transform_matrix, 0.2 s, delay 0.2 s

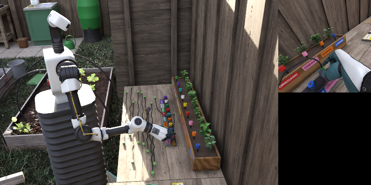R 518 -426 75, 82 20 -53, 28 -96 6, 7, tips 21 32 124, 16 63 126, 6 45 62, -10 43 56, -22 42 51. Base. Camera -81 -1641 1066, 28 84 -47, 94 -35 -6
matrix: 0.497 0.276 0.823 0.518 0.196 -0.959 0.204 -0.426 0.846 0.060 -0.530 0.075; gripper: 0.007; thumb: 0.021 0.032 0.124; index: 0.016 0.063 0.126; middle: 0.006 0.045 0.062; ring: -0.010 0.043 0.056; little: -0.022 0.042 0.051
base: 0.000 0.000 0.000

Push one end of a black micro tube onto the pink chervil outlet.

matrix: 0.508 0.276 0.816 0.521 0.146 -0.961 0.234 -0.426 0.849 0.000 -0.528 0.089; gripper: 0.008; thumb: 0.017 0.031 0.124; middle: 0.006 0.043 0.070; ring: -0.010 0.040 0.063; little: -0.021 0.039 0.057
